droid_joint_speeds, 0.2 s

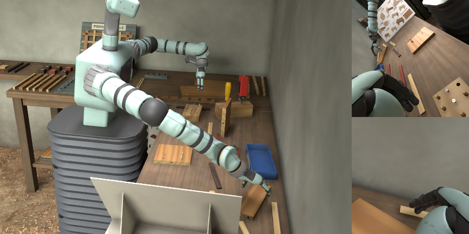R joints 81 59 -106 65 83 -14 76, 666 -323 59, 14 40 -91, 94 -34 0, 81, tips 13 -8 104, 18 86 105, 3 86 106. L joints 8 84 -3 97 147 -91 -48, 388 416 163, 0 -2 -100, -17 98 -2, 19, tips 13 -23 105, 17 -55 106, 4 -55 105. Torso joints 240. Base. Camera 549 -1581 893, -13 90 -41, 99 15 2

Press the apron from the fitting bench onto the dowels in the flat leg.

[0.00, 0.00, 0.01, 0.00, -0.01, -0.01, 0.01, 0.00, 0.000, 0.000, 0.000, 0.000, 0.000, 0.000, 0.000, 0.000, 0.000, 0.01, 0.00, 0.00, -0.01, 0.00, 0.00, 0.00, 0.77, 0.000, 0.000, 0.000, 0.000, 0.000, 0.000, 0.000, 0.000, 0.000, 0.000, 0.000, 0.000, 0.00]
